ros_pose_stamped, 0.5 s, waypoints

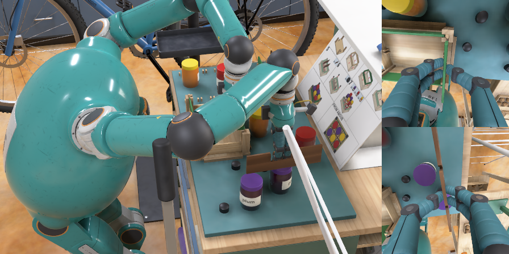R 489 -299 1058, 0 -12 -99, 1 -99 12, 0, tips 0 -9 145, 12 6 146, -12 8 146. L 401 -102 1017, -9 6 -99, 0 -100 -6, 0, tips 0 7 144, 12 -8 146, -12 -9 146. Base. Camera 177 -1278 1935, 8 78 -62, 99 -13 -4
right_pose: {position: {x: 0.4893, y: -0.2990, z: 1.0583}, orientation: {x: 0.998, y: 0.005, z: 0.000, w: 0.063}}
right_gripper: {position: 0.0000}
right_thumb: {thumb_x: 0.0000, thumb_y: -0.0087, thumb_z: 0.1454}
right_index: {index_x: 0.0115, index_y: 0.0058, index_z: 0.1458}
right_middle: {middle_x: -0.0115, middle_y: 0.0080, middle_z: 0.1460}
left_pose: {position: {x: 0.4010, y: -0.1017, z: 1.0168}, orientation: {x: -0.998, y: -0.004, z: 0.046, w: 0.032}}
left_gripper: {position: 0.0000}
left_thumb: {thumb_x: 0.0000, thumb_y: 0.0071, thumb_z: 0.1441}
left_index: {index_x: 0.0115, index_y: -0.0084, index_z: 0.1464}
left_middle: {middle_x: -0.0115, middle_y: -0.0086, middle_z: 0.1462}
base: {forward: 0.0000, left: 0.0000, turn_left: 0.000}

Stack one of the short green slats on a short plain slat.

right_pose: {position: {x: 0.4891, y: -0.2983, z: 1.0586}, orientation: {x: 0.998, y: 0.005, z: 0.001, w: 0.060}}
right_thumb: {thumb_x: 0.0000, thumb_y: 0.0162, thumb_z: 0.1311}
right_index: {index_x: 0.0115, index_y: -0.0193, index_z: 0.1307}
right_middle: {middle_x: -0.0115, middle_y: -0.0121, middle_z: 0.1359}
left_pose: {position: {x: 0.4026, y: -0.1017, z: 1.0034}, orientation: {x: -0.999, y: -0.007, z: 0.030, w: 0.031}}
left_thumb: {thumb_x: 0.0000, thumb_y: -0.0180, thumb_z: 0.1280}
left_index: {index_x: 0.0115, index_y: 0.0144, index_z: 0.1345}
left_middle: {middle_x: -0.0115, middle_y: 0.0133, middle_z: 0.1351}
base: {forward: 0.0002, left: -0.0003, turn_left: 0.000}
